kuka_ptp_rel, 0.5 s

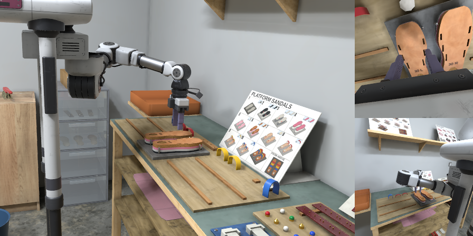R joints -70 103 91 125 79 82 -52, 630 50 96, -1 0 -100, -3 -100 0, 52. Torso joints 653. Base. Camera 50 -1341 508, 37 90 -25, 93 -37 6

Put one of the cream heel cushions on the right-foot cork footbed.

PTP_REL {A1 12.15, A2 -2.99, A3 4.00, A4 -18.42, A5 0.89, A6 1.25, A7 13.01}
GRIP(43.7)
